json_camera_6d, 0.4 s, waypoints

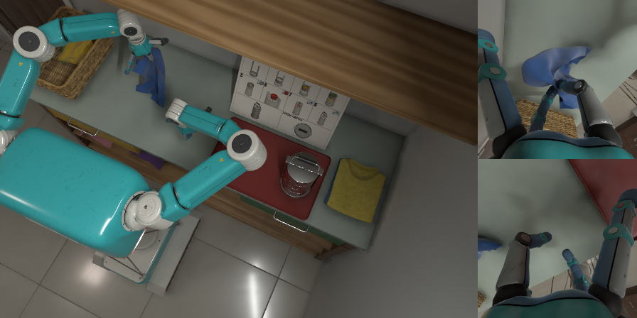R -178 -113 1353, 6 17 98, -33 93 -14, 29, tips 0 -21 123, 95 0 109, 0 21 123, -95 0 109. L -340 -378 1336, 4 26 97, 68 70 -21, 0, tips 0 6 122, 96 0 108, 0 -8 122, -96 0 109. Base. Camera 1330, 0 -34 -94
{"right": {"position": [-0.178, -0.113, 1.353], "rotation": [0.941, 0.317, -0.117, -0.332, 0.933, -0.142], "gripper": 0.029, "thumb": [0.000, -0.021, 0.123], "index": [0.095, 0.000, 0.109], "middle": [0.000, 0.021, 0.123], "ring": [-0.095, 0.000, 0.109]}, "left": {"position": [-0.340, -0.378, 1.336], "rotation": [0.733, -0.664, 0.150, 0.680, 0.702, -0.212], "gripper": 0.000, "thumb": [0.000, 0.006, 0.122], "index": [0.096, 0.000, 0.108], "middle": [0.000, -0.008, 0.122], "ring": [-0.096, 0.000, 0.109]}, "base": [0.000, 0.000, 0.000]}

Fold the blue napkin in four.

{"right": {"position": [-0.178, -0.113, 1.353], "rotation": [0.941, 0.317, -0.117, -0.332, 0.933, -0.141], "gripper": 0.029, "thumb": [0.000, -0.021, 0.123], "index": [0.097, 0.000, 0.108], "middle": [0.000, 0.022, 0.123], "ring": [-0.097, 0.000, 0.108]}, "left": {"position": [-0.339, -0.387, 1.346], "rotation": [0.819, -0.565, 0.101, 0.572, 0.792, -0.213], "gripper": 0.000, "thumb": [0.000, 0.002, 0.120], "index": [0.096, 0.000, 0.109], "middle": [0.000, -0.002, 0.120], "ring": [-0.097, 0.000, 0.109]}, "base": [0.000, 0.000, 0.000]}
